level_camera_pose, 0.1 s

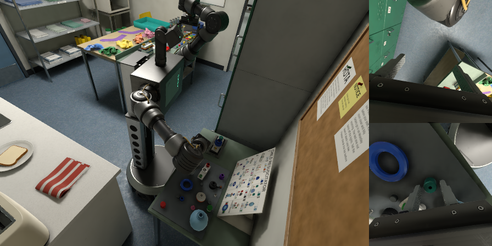R 131 1027 640, 0 100 0, -49 0 87, 43. L 68 446 1335, 0 99 16, -97 -4 24, 110. Base. Camera 1807, 6 69 72, 100 -9 0
R533757410500600500451500587043 L517611584500599516403496524110 B500500500

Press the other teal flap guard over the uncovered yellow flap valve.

R533759410500600500451500587043
